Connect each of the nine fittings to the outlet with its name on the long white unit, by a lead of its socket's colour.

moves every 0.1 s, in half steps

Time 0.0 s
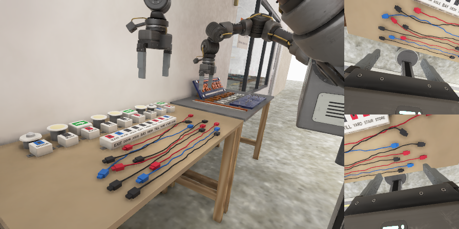C517 R549542523500600499553501585110e609457528 L489518407500600500553500585110e510439349

hold
R500506500 L500506500
R500520500e500520500 L500520500e500520500
R500538500e500538500 L500538500e500538500
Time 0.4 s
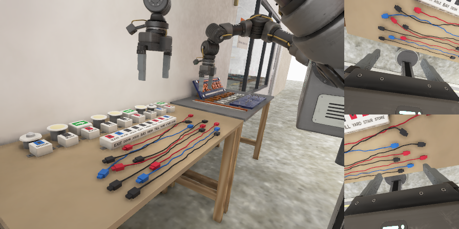C517 R549544523500600499553501585110e609458528 L489520407500600500553500585110e510441349

R500550500e500550500 L500550500e500550500
R498550499e500550500 L500550500e500550500
R500544500e501546498 L500544500e503546500
R501528498e501530498 L500528500e503532500
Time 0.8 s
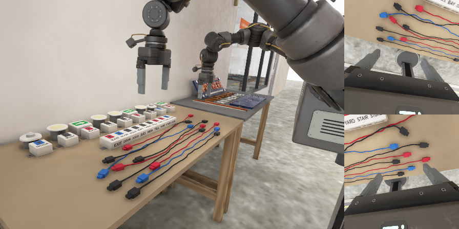C517 R549555523500600499553501585110e609468528 L489531407500600500553500585110e510450349

hold
hold
hold
hold
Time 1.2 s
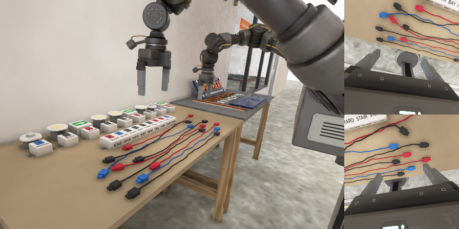C517 R549555523500600499553501585110e609469528 L489531407500600500553500585110e510452349

hold
R504500501500492500460 L501504496500508500460
R513498500501482498460 L503508490498518499460
R521498499500472497460 L505514484497528500460
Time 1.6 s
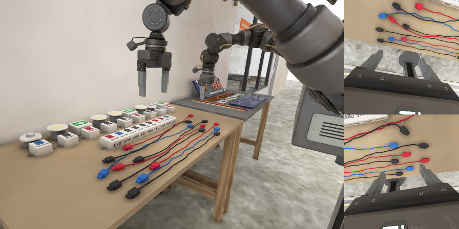C517 R551555523500600499546500589083e610469528 L489532406500600499559500580089e510452348

R525498497501466496460 L505516481496536499460
R527498498501460496460 L505520478496540499460
R528498500501458496473 L505520478496540499467
R528498500501458496500 L505522478496542499500
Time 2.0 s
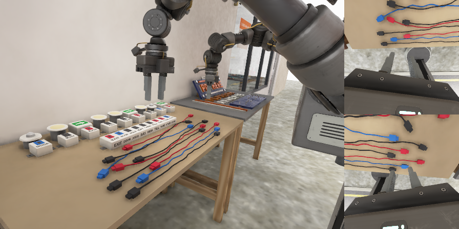C517 R556555522503600500521499598034e612467529 L490536402500600496578502562034e509453347

R528498500501458496500 L506520479496542499500e502498491
R530496498501458496500 L506520477496542499500
R528496500501460496500 L505518478496540499500
R528496500501460496500e514482498 L505518478496542499500
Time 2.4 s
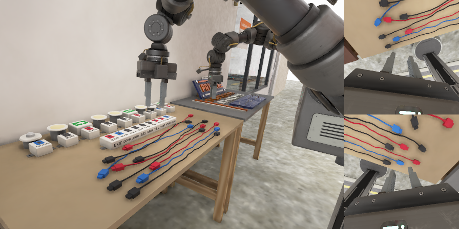C517 R562554522505600502493498600034e615465530 L491540398499600494593503537034e509453345

R528498500501458496500 L505520478496542499500
R527498498501458496500 L505520478496542499500
R530498498501458496500 L505520478497542498500
R528498500501458496500 L505520478497542498500
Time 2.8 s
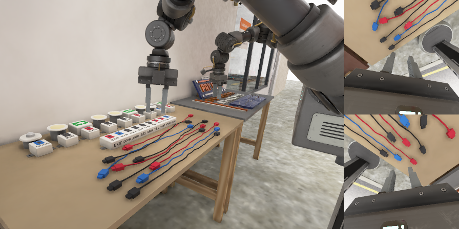C517 R566554522506600504468498595034e619463530 L492543394498600491599503512034e509454343

R528498500501458496500 L505520478497540500500
R528498500502458494500 L505520478497542500500e502498491
R528498500502458494500 L505520478496542499500
R528496500501460496500 L505518478496542499500
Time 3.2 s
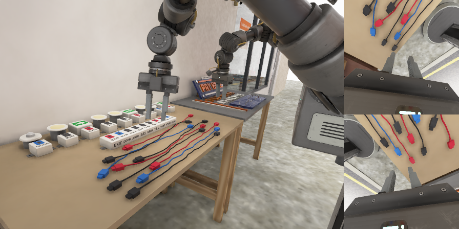C517 R572553522508599508442498581034e622461530 L492547390496599490599502484034e509454341

R527496498501460496500e518486499 L505520478496540499500e493514487
R527498498501458496500e520486498 L503520480496540499500e487522482
R525498497501460496500 L503520480496540499500e488522483
R521498499500468497500 L504514483497534500500
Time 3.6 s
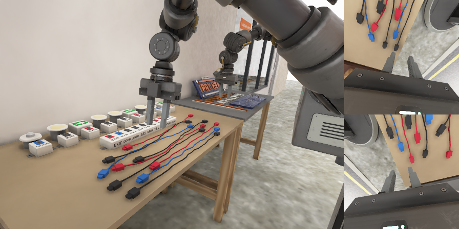C517 R578553522508599511420500560034e625459530 L493552385493599488589501454034e507457338

R516498500500476497500 L503512487497524500500
R510498500501486498500 L502506494498512499500
R504500501
L500500500500502500500
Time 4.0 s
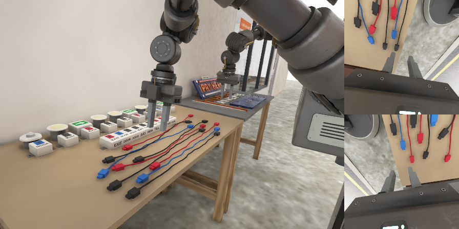C517 R579553522507599512415500553034e627458531 L494553384493599488585500447034e506458337

hold
hold
B504500501
B516500506
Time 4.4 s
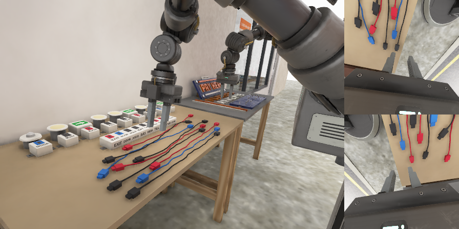C517 R579553522507599512415500553034e627458531 L493553384492599488585500447034e506458337

B532500512
B546501517
B553501520
B553501519
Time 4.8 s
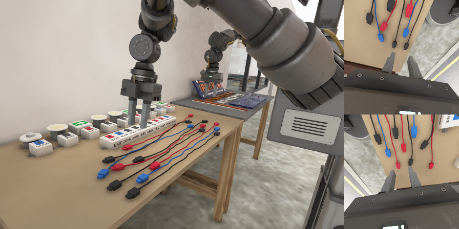C517 R555553529507599512412500548034e606458539 L476553387493599488587500451034e494458340

B546501516
B532500511
B516500505
B511500496
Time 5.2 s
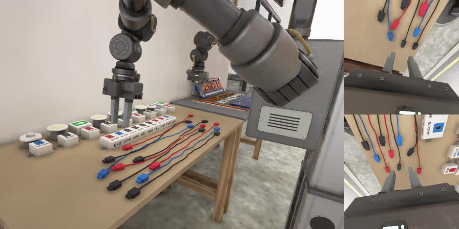C517 R541553533507599512411501546034e588458545 L466553389494599488589500453034e483458343

B520500488
B537499478
B549499472
L483510512 B554499470
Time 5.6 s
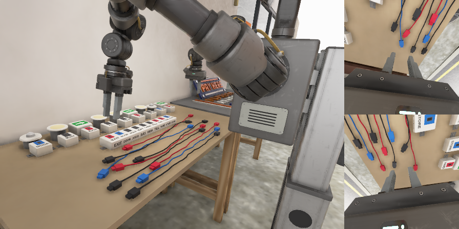C517 R538552542507599513414499551034e585458552 L456552402492599488586501449034e469458355

B552499472
B541499477
B525500485
hold
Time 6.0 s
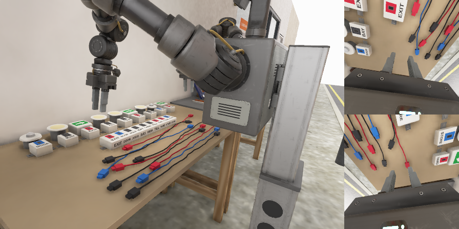C517 R530553557508599511418501557034e579458562 L438553423493599488582499443034e450458374

hold
hold
hold
hold
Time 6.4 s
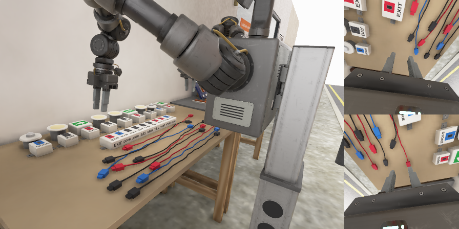C517 R531553555508599512417500556034e579458562 L440553421492599489582500443034e450458374

L498502503
hold
hold
hold
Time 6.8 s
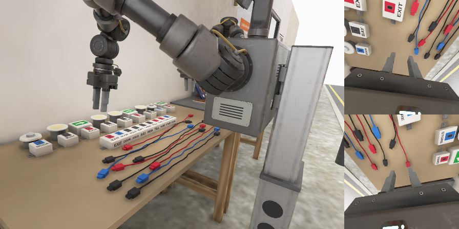C517 R531553555508599512417500556034e579458562 L440553421492599489582500443034e450458374

hold
hold
R500510497502506497500 L503508500498502503500
R501518493506510492500 L508518496492504507500
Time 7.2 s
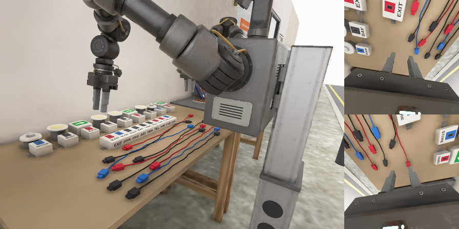C517 R531554555510599512419501558034e578458562 L440554421491599488582500442034e450458374

R500532487511518486500 L513532493487508510500
R497540485514524483500 L513542493483510515500
R497548482515528478500 L515548491481510518500
R497548482515528478500 L515548491481512518500
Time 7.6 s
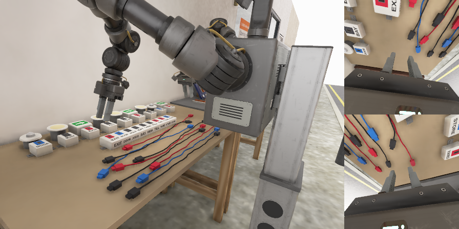C517 R531562552524595518430505571034e564462558 L443562420480595477578502437034e449460385

R499548482515528478500 L517548491481512518500
R499548482516528480500e415540463 L519548492481512518500
R499548482516530480500e415536453 L516546492481510518500
R498548480516530480500e417536447 L516548492482512516500
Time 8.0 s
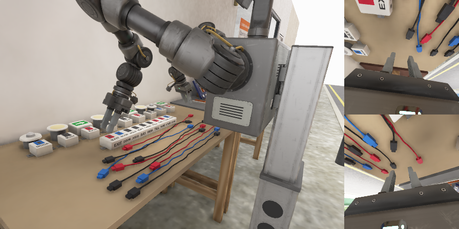C517 R531572548542588521446505584034e547469551 L446571418467588467573502431034e449466402

R497546482516528480500e425546450 L513548493482512516500e516544599
R498546480515528478500e431560455 L516548492481512518500e530544613
R501546483515528478500e438566459 L513546493481510518500e540546614
R501546486515528481500e442562454 L514544496481510518500e539554605
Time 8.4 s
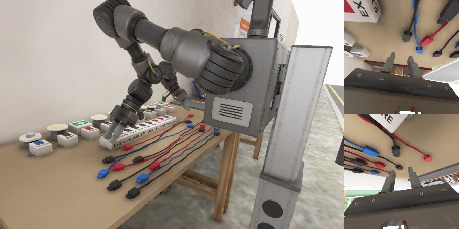C517 R530581545559579520464503593034e533480542 L448581417454579460567501425034e454475423

R499538489512522484500e452548457 L510536497484508513500e530554578
R499526489509516489500e466534465 L508528496490506510500
R499514492505508494500e481520479
L502506497
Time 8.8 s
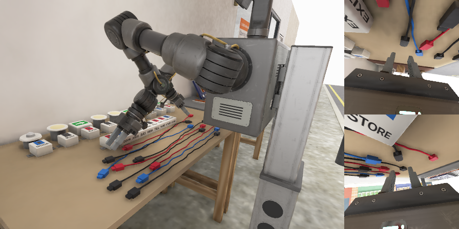C517 R530586543566573518473500596034e526488535 L450586416448573457564500423034e459483434

hold
hold
hold
R503516500 L500516500499498502500
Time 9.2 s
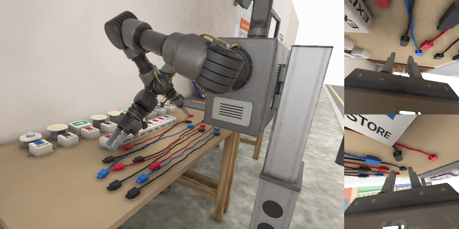C517 R530586543566573518473500596034e526488535 L450586416448573457564500423034e458483434

R507532498 L500532500499494502500
R507546498 L500546500
R503546500500502500500 L500546500500496500500
R500542500 L501542498
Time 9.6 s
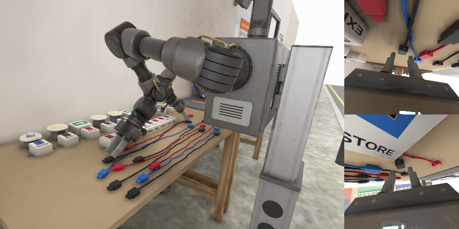C517 R531594543566573518474500597034e525494535 L450594416449573454567500425034e458491436

R501534498 L501534498
R501520498 L501522498
R500508500
hold
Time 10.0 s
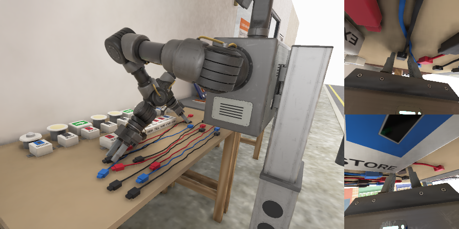C517 R531598543566573518474500597034e524498535 L450598416449573454567500425034e457496437

R500500500500500500466 L502502501500500500466
hold
hold
L499500502
